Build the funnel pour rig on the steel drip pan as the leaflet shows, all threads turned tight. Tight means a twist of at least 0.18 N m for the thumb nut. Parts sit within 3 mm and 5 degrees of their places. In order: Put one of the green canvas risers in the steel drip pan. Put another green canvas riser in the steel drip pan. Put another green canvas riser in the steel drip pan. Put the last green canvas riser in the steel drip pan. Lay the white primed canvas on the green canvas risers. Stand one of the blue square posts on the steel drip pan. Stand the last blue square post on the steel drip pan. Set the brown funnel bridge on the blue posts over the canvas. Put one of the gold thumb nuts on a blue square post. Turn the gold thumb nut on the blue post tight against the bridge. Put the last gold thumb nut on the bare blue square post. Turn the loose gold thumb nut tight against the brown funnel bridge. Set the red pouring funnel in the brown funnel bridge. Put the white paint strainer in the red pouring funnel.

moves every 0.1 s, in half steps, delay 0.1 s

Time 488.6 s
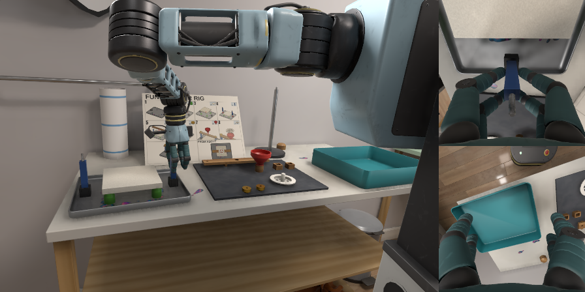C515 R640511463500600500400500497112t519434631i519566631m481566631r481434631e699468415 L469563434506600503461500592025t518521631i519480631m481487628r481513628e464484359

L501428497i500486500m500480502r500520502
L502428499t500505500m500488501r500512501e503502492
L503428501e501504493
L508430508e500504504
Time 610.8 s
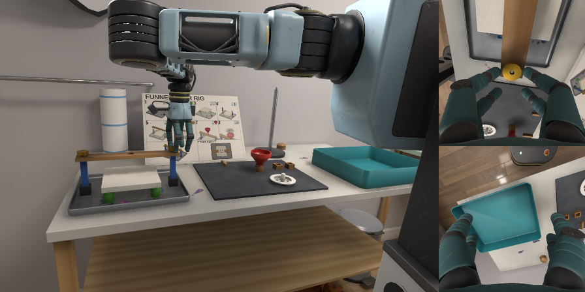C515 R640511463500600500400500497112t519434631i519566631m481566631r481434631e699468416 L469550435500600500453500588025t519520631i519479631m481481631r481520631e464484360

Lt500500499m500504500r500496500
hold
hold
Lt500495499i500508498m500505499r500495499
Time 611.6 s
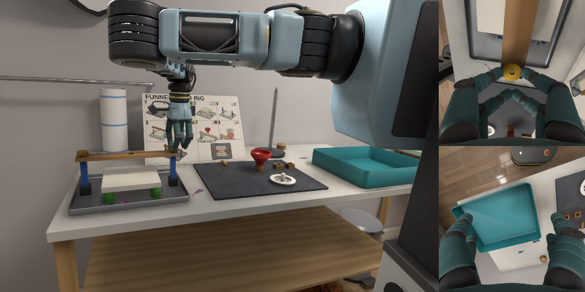C515 R640511463500600500400500497112t519434631i519566631m481566631r481434631e699468416 L469550435500600500452500588022t519519630i519481631m481495627r481505626e464484360

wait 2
L501498497500502500500t500473487i500540476m500525483r500475483
L503498497500508500500t500470484i500544470m500529478r500471478
L502498495500520500500i500545469m500530477r500470477
L504498494500534500500t499470484
L503498492500544500500
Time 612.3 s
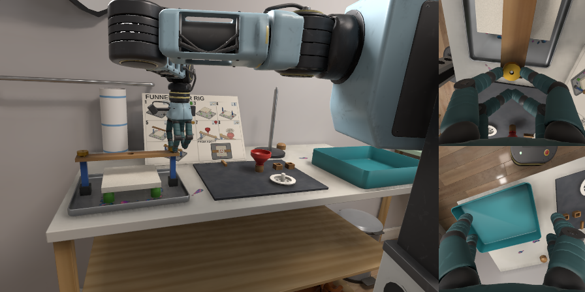C515 R640511463500600500400500497112t519434631i519566631m481566631r481434631e699468416 L469550435500600500459500591021t519518630i519481631m481495626r481505626e464484359

L505498491500548500500
L503498492503534501500
L502498495503518501500
hold
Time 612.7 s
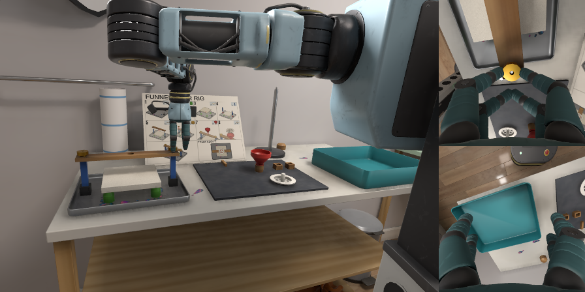C515 R640511463500600500400500497112t519434631i519566631m481566631r481434631e699468416 L469550434500600500482500598019t518517630i519482631m481495626r481505626e464484358

L502498499500502500500
hold
hold
L502498495500518500500
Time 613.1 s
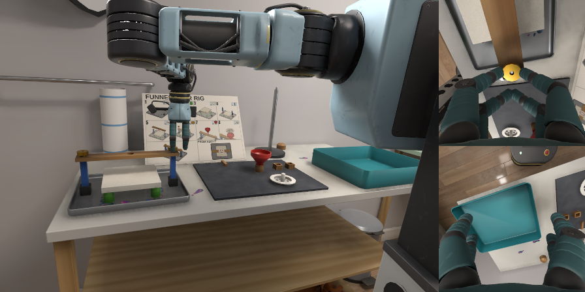C515 R640511463500600500400500497112t519434631i519566631m481566631r481434631e699468416 L469550434500600500483500599019t518517630i519482631m481495626r481505626e464484358

L503498492500536500500
L502498490500548500500e503506492
L502498490500550500500
L501498493500534500500
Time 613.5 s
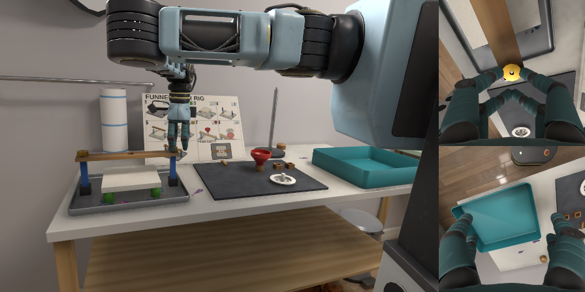C515 R640511463500600500400500497112t519434631i519566631m481566631r481434631e699469416 L469550433500600500504500600019t519517630i519482631m481495626r481505626e464485357

L500498496501518502500
hold
hold
hold
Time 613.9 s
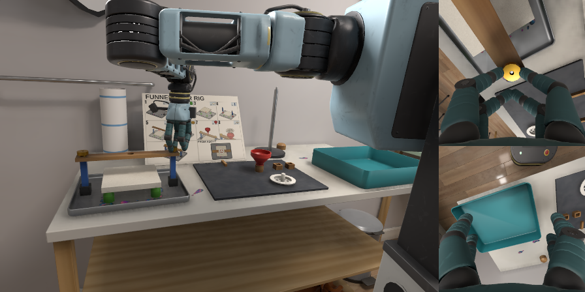C515 R640511463500600500400500497112t519434631i519566631m481566631r481434631e699469416 L469550433500600500515500599019t519517630i519482631m481495626r481505626e464485357

L500498496500522500500
L500498491500544500500
L500498489500558500500
L499498487502558499500
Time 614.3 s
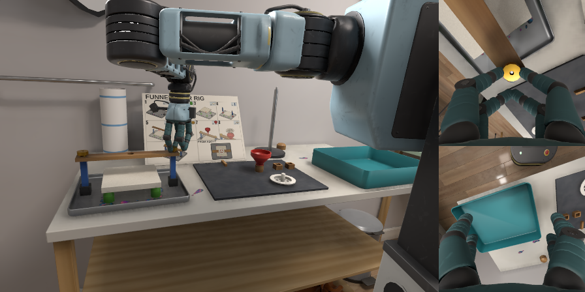C515 R640511463500600500400500497112t519434631i519566631m481566631r481434631e699469416 L469550432500600500534500594019t519517630i519482631m481495626r481505626e464484356

L499498492502542499500
hold
L501498497500508500500
hold
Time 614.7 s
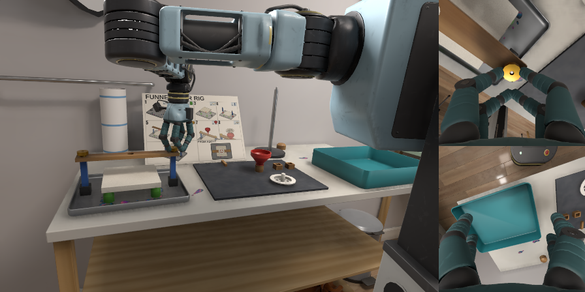C515 R640511463500600500400500497112t519434631i519566631m481566631r481434631e699469416 L468550431500600500550500587019t519517630i519482631m481495626r481505626e464484355

hold
L502496499t500485494i500526488m500516490r500484490
Lt499500500i500500499m500499500r500499500
L501494497t500502500i500498500m500498500r500502500
L501490497t500504500i500496500m500496500r500504500
L503474497t500511500i500491500m500486502r500515502
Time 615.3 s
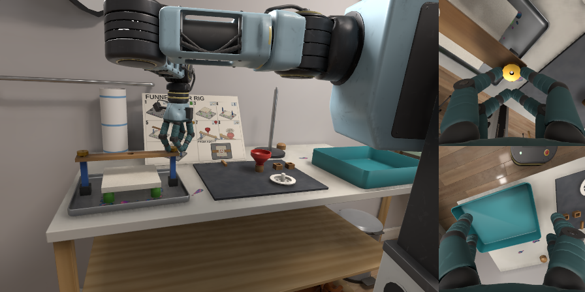C515 R640511463500600500400500497112t519434631i519566631m481566631r481434631e699469416 L468550431500600500550500586024t519520630i519479631m481493627r481507627e464484355

L507456501t499525501i500478500m500471504r500529504
L531446517500496500500t499530501i500471500m500462504r500538504
L559448535500492500500t499520500i500477500m500469502r500531502
L588470551500488500500m500480500r500520500
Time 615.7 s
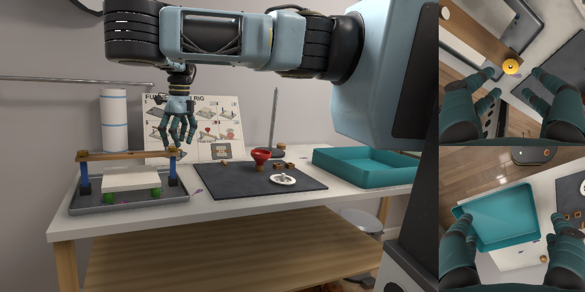C515 R640511462500600500400500497112t519434631i519566631m481566631r481434631e699469416 L471543432500600500549500587073t519546632i519457632m481463632r481536632e464484357

L603494560500486500500
L609512563500484500500t500501500
L611520563500484500500r500502500e505496605
Re500496500 L611524563500484500500e515492607
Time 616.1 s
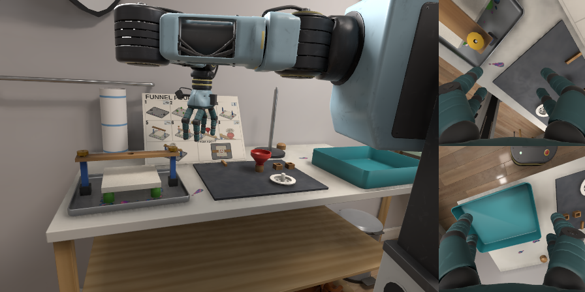C515 R640511463500600500400500497112t519434631i519566631m481566631r481434631e699469416 L491542445499600500540500591086t518551631i519449631m481450631r481550631e464484374

L613524562502486499500m500499500r500501500
L611524563502486499500
L611522563502484499500
L610524565501484497500
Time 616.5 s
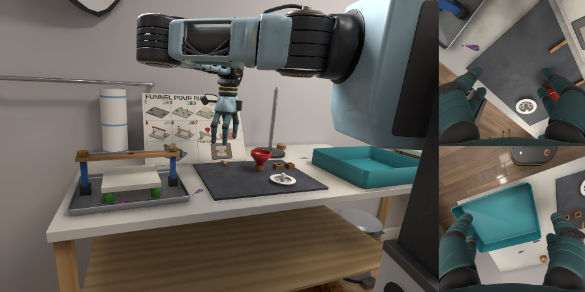C515 R640511463500600500400500497112t519434631i519566631m481566631r481434631e699468416 L511547456499600500532501595086t518551631i519449631m481449631r481551631e469483394

L610524565502484499500
L609524563502484499500
L605522559502486499500
L585518548502488499500
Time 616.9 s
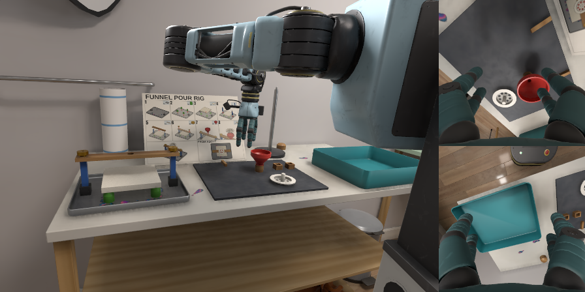C515 R640511463500600500400500497112t519434631i519566631m481566631r481434631e699468416 L528551467499600499523501597086t518551631i519449631m481449631r481551631e480485412

L564512535502492499500
L535506520
Le515498513
L501500502502498499500
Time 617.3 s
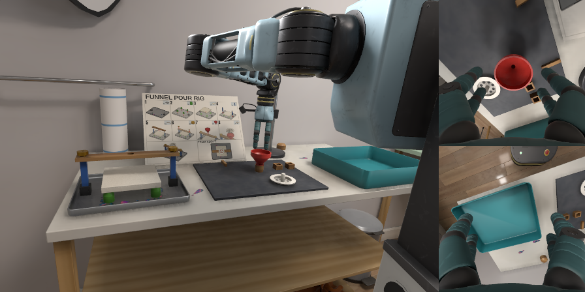C515 R640511463500600500400500497112t519434631i519566631m481566631r481434631e700468415 L539553473499600499519501598086t518551631i519449631m481449631r481551631e487486418

L499500498
hold
hold
hold
hold
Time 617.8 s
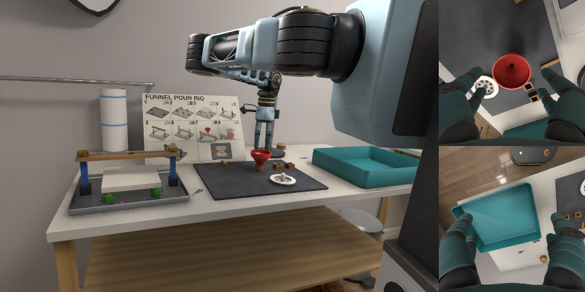C515 R640511463500600500400500497112t519434631i519566631m481566631r481434631e700468415 L539553473500600500518500598086t518551631i519449631m481449631r481551631e487485418

L497498499
hold
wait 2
L498522496
L500542496
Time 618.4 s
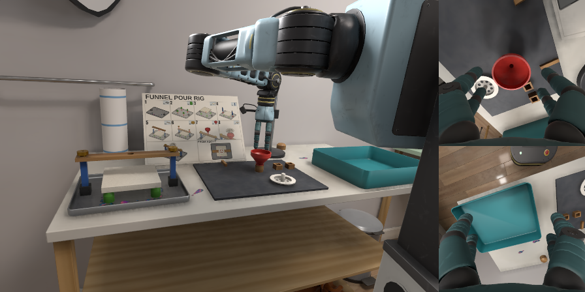C515 R640511463500600500400500497112t519434631i519566631m481566631r481434631e700468415 L539553473500600500518500598086t518551631i519449631m481449631r481551631e487486418

L500552496
L501546497
L499530498
hold
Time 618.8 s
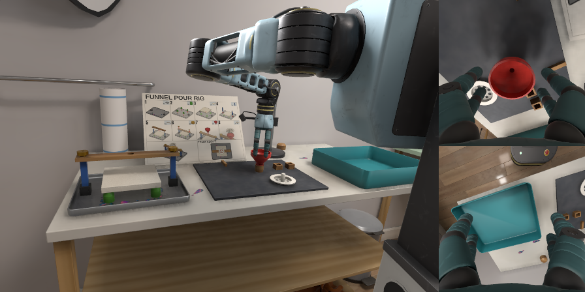C515 R640511463500600500400500497112t519434631i519566631m481566631r481434631e700468415 L539562473500600500518500598086t518551631i519449631m481449631r481551631e488489419

hold
hold
Lt500494500i500505500m500506500r500494500
Lt500487500i500511500m500512500r500488500
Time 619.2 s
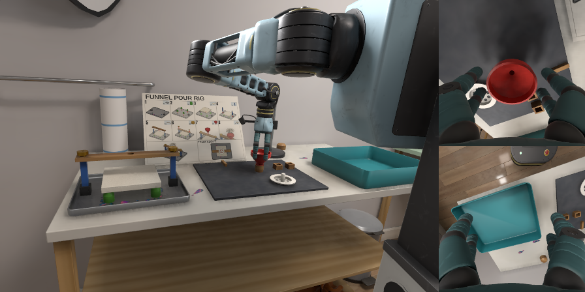C515 R640511463500600500400500497112t519434631i519566631m481566631r481434631e700468415 L539563473500600500518500598084t518550631i519449631m481450631r481550631e488489419

Lt500488500i500511500
Lt500488500i500511500m500511500r500489500
Lt500495500i500510500m500505500r500495500
Lt500499500i500500499m500501500r500499500
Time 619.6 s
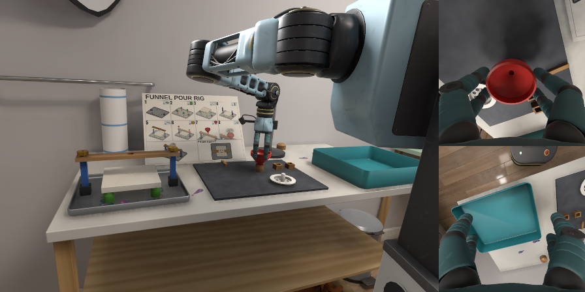C515 R640511463500600500400500497112t519434631i519566631m481566631r481434631e700468415 L539563473500600500518500598062t518538631i519460631m481459631r481540631e488489419

Lt500495499i500507499m500509499r500492499
Lt500489499i500515498m500517498r500484498
Lt500485498i500522497m500523497r500478497
hold
Lr500480497
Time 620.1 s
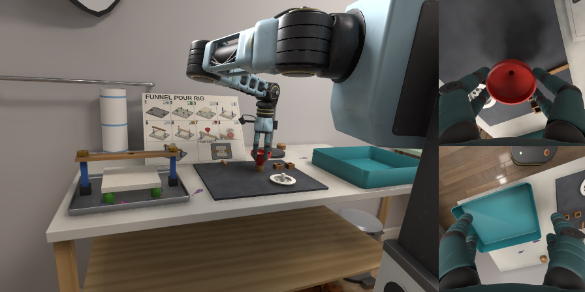C515 R640511463500600500400500497112t519434631i519566631m481566631r481434631e700468415 L539563473500600500518500598060t519537631i519461631m481460631r481538631e488489419

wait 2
L501478497
L498454496
L490432493
L478422486
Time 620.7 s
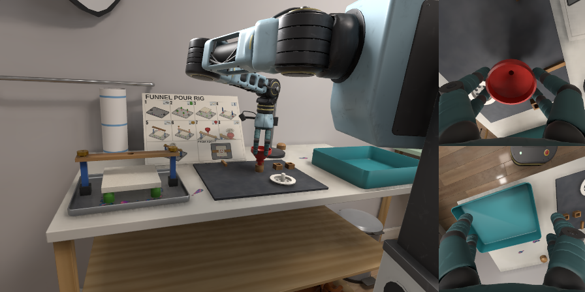C515 R640511463500600500400500497112t519434631i519566631m481566631r481434631e700468415 L538554472500600500518500598060t519537631i519461631m481460631r481538631e486487418

L450424470
L421434454
L399448444
L390460439
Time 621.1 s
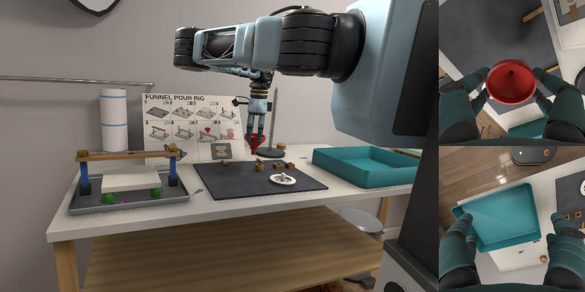C515 R640511463500600500400500497112t519434631i519566631m481566631r481434631e700468415 L524543465500600501518499598060t519537631i519461631m481460631r481538631e477483408

L387468436
L386470434
L386470434
L386472434
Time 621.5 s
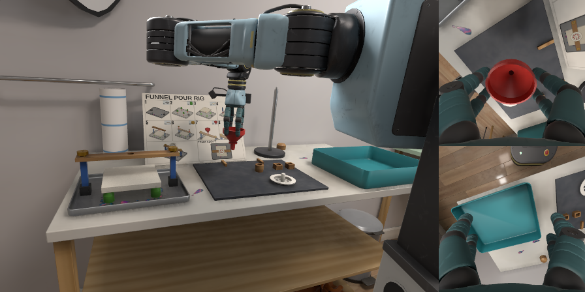C515 R640511463500600500400500497112t519434631i519566631m481566631r481434631e700468415 L506538455500600501518499598060t519537631i519461631m481460631r481538631e467482389

L387472436
L387470436
L386470434
L386470434e497508414
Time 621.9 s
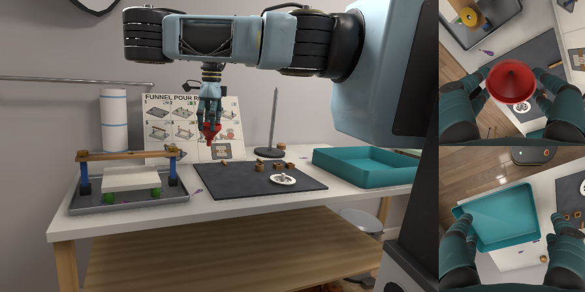C515 R640511463500600500400500497112t519434631i519566631m481566631r481434631e699468416 L486533444500600500518500598060t519537631i519461631m481460631r481538631e463482371

L386472434e500512421
Re499504503 L387470436e504514430
L387470436e506512440
L387472436e508510448
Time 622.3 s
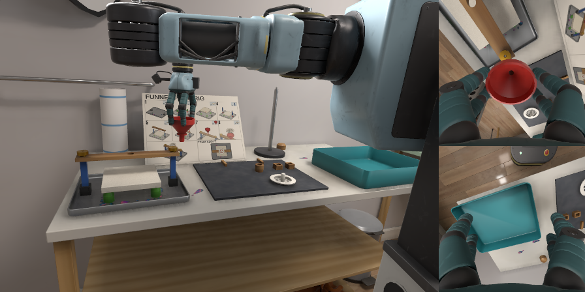C515 R640511463500600500400500497112t519434631i519566631m481566631r481434631e699469416 L466528433500600500518499598060t519537631i519461631m481460631r481538631e464484357

L387476436e507508457
L392482438e507506466
L414496448
L438508464
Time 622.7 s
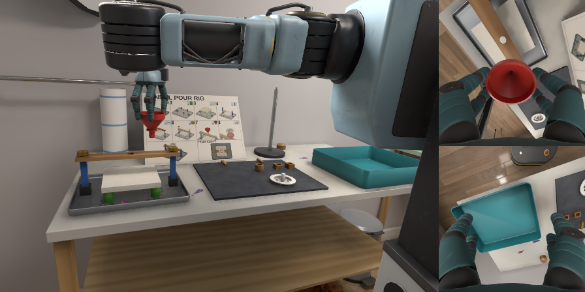C515 R640511463500600500400500497112t519434631i519566631m481566631r481434631e699469416 L447525423501600500518500598060t519537631i519461631m481460631r481538631e465486350

L467510480
L487506490
hold
hold
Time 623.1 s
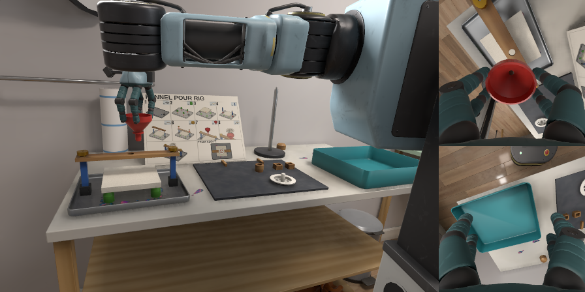C515 R640511463500600500400500497112t519434631i519566631m481566631r481434631e699469416 L442527421500600500518500598060t519537631i519461631m481460631r481538631e466486349

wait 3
L504496498
hold
hold
L504498498
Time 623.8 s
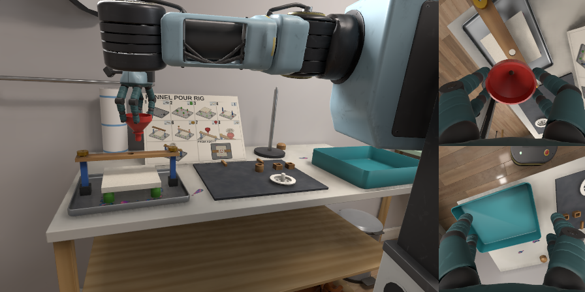C515 R640511463500600500400500497112t519434631i519566631m481566631r481434631e699469416 L442526421500600500518500598060t519537631i519461631m481460631r481538631e466486349

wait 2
L487510501
L473522503
L466536506
L470542507
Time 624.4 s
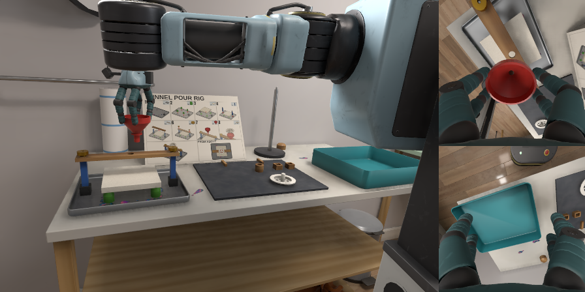C515 R640511463500600500400500497112t519434631i519566631m481566631r481434631e699469416 L439529421500600500518500598060t519537631i519461631m481460631r481538631e465485351

L482540504
L493532499
L501526497
L501520497
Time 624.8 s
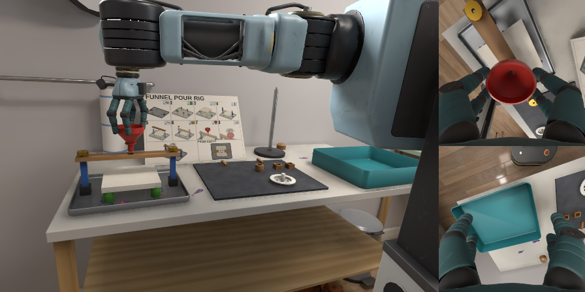C515 R640511463500600500400500497112t519434631i519566631m481566631r481434631e699469416 L436536422500600500518500598060t519537631i519461631m481460631r481538631e465485351

L501512497
hold
hold
hold
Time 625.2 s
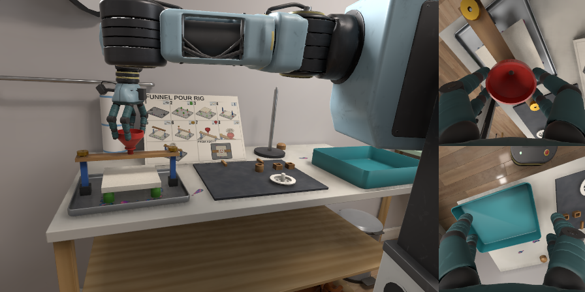C515 R640511463500600500400500497112t519434631i519566631m481566631r481434631e699469416 L436539422500600500518500598060t519537631i519461631m481460631r481538631e465485351

L504506498
L504516498
L502520499
L501518497
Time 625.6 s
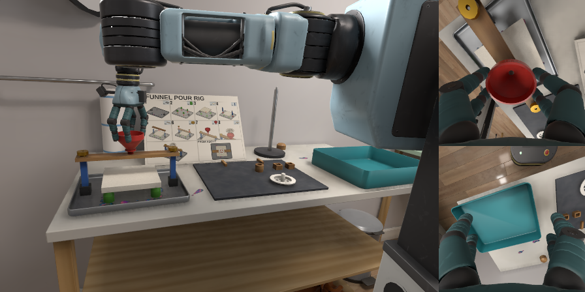C515 R640511463500600500400500497112t519434631i519566631m481566631r481434631e699469416 L436541422500600500518500598060t519537631i519461631m481460631r481538631e465485351

L501512497
hold
hold
hold
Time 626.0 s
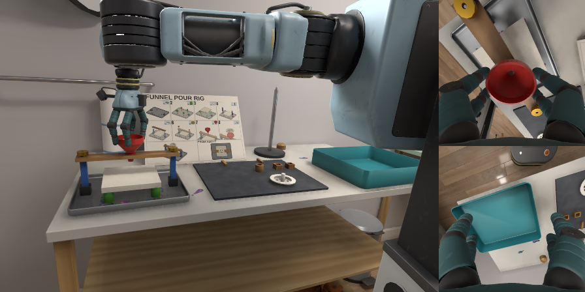C515 R640511463500600500400500497112t519434631i519566631m481566631r481434631e699469416 L436543422500600500518500598060t519537631i519461631m481460631r481538631e465485351

hold
Lt500493499i500510499m500511499r500490499
L502494499t500501500i500501500m500501500r500501500
L504476498t500502500i500498500m500498500r500502500e501508502
L508456499t500504500i500496500m500496500r500504500
L532444503t500511500i500490500m500490500r500510500
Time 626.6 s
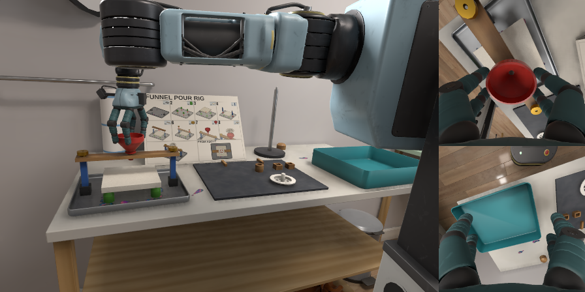C515 R640511463500600500400500497112t519434631i519566631m481566631r481434631e699469416 L436539422500600500518500598065t519540631i519459631m481457631r481540631e465486351

L563446509t500511500i500489500m500490500r500510500
L595470517t500507500i500494500m500495500r500507500
L614500522
L624522524i500501500m500501500
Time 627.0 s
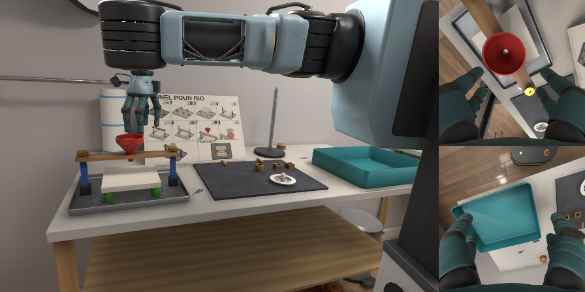C515 R640511463500600500400500497112t519434631i519566631m481566631r481434631e699469416 L450533425499600500518500598083t519550631i519450631m481450631r481549631e465485350

L627532525m500501500e498504514
L629534524
L629534524t500499500
L629534524
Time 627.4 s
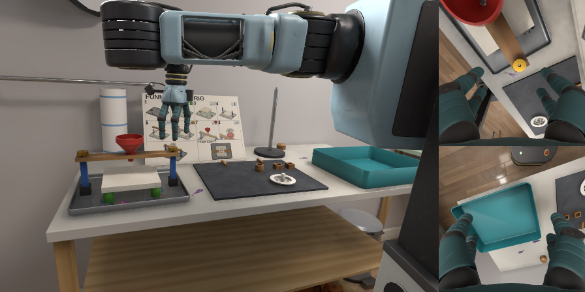C515 R640511463500600500400500497112t519434631i519566631m481566631r481434631e699469416 L472539430499600500518500598083t519549631i519451631m481450631r481549631e464485354

L629536524
L629536524
L629536524
L628536522
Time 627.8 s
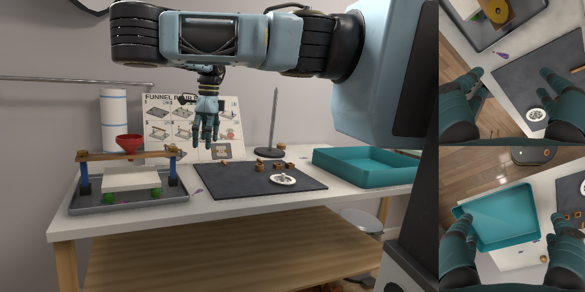C515 R640511463500600500400500497112t519434631i519566631m481566631r481434631e699469416 L495546435499600500518501598082t519549631i519451631m481450631r481549631e463484366

L628536522
L629536524
L629536524e526500618
L629536524e536500622
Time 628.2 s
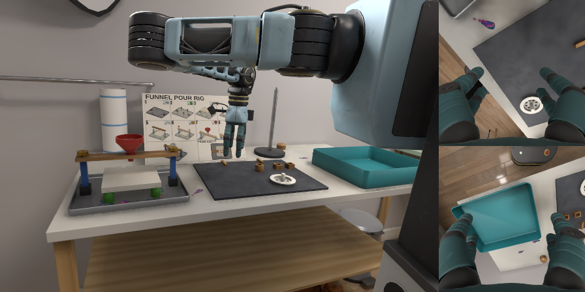C515 R640511463500600500400500497112t519434631i519566631m481566631r481434631e699469416 L517552439499600499518501598082t519549631i519451631m481450631r481549631e466484385

L629536524e550502624
L627536525
L628534522
L625534521
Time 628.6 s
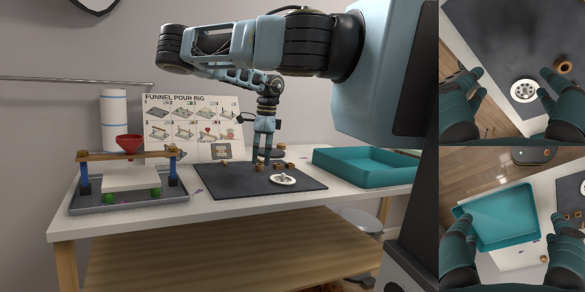C515 R640511463500600500400500497112t519434631i519566631m481566631r481434631e699469416 L539559444499600499518501598082t519549631i519451631m481450631r481549631e476486406

L621534521
L601528517
L576522513
L544512507
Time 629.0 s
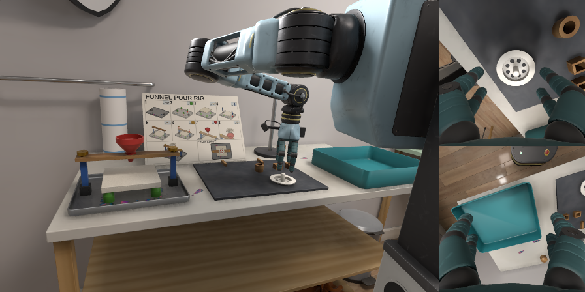C515 R640511463500600500400500497112t519434631i519566631m481566631r481434631e699469416 L558564447499600499518501598082t519549631i519451631m481450631r481549631e489489420

hold
hold
hold
hold
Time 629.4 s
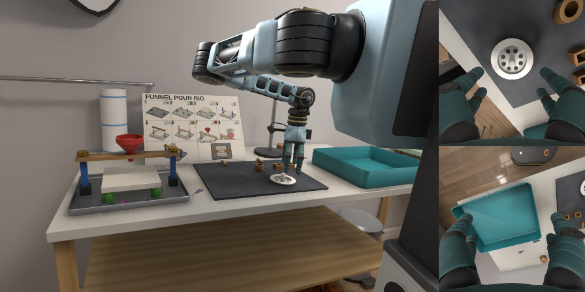C515 R640511463500600500400500497112t519434631i519566631m481566631r481434631e700469416 L560564448500600500518500598082t519549631i519451631m481450631r481549631e491490421

hold
hold
L497500499
hold
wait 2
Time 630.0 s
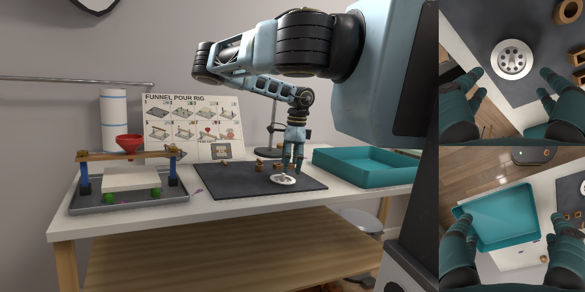C515 R640511463500600500400500497112t519434631i519566631m481566631r481434631e700469416 L560565448500600500518500598082t519549631i519451631m481450631r481549631e491490421

L499520498t500493500i500506500m500506500r500494500e503502503
L499540498t500487500i500512500m500512500r500488500
L499550498t500487500i500512500m500512500
L499544498t500488500i500512500m500512500r500489500
